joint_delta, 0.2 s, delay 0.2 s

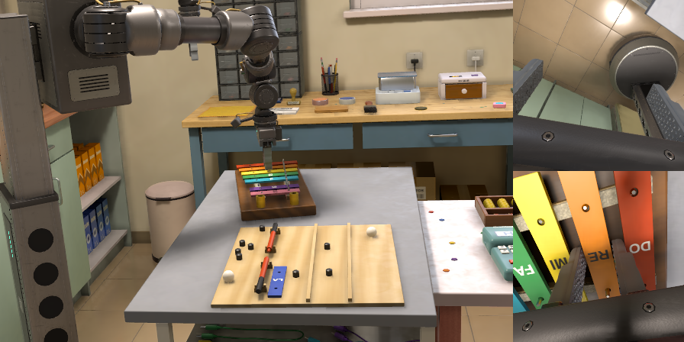R joints 87 0 -122 73 -58 6 -171, 549 -59 855, 0 0 -100, 40 92 0, 29. L joints 130 38 -124 109 -73 26 136, 498 308 1155, 0 0 -100, -34 -94 0, 110. Torso joints 809. Base. Camera -386 -1871 1413, 43 86 -27, 89 -46 -7

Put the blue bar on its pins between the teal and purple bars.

R533564527607475474577500 L500498501501500500503500 B500500500
